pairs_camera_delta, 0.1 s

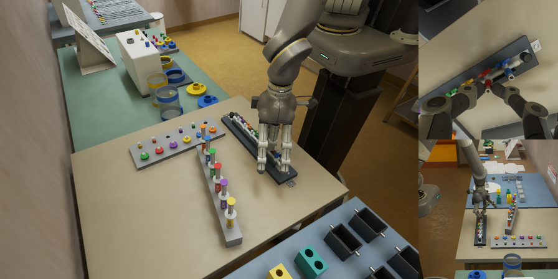R 181 1 726, 4 70 71, -11 71 -70, 10, tips 0 -18 176, 30 125 157, 0 16 179, -30 124 157. Base. Camera 599, -4 -71 -70

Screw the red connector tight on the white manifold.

position x=+0 y=+0 z=+0 rotation rx=+0.2 ry=+2.9 rz=+2.8 grip=-10 thumb thumb_x=+0 thumb_y=+2 thumb_z=+0 index index_x=+0 index_y=-1 index_z=+1 middle middle_x=+0 middle_y=-6 middle_z=-2 ring ring_x=+0 ring_y=-1 ring_z=+1 | base forward=+0 left=+0 turn_left=+0.0
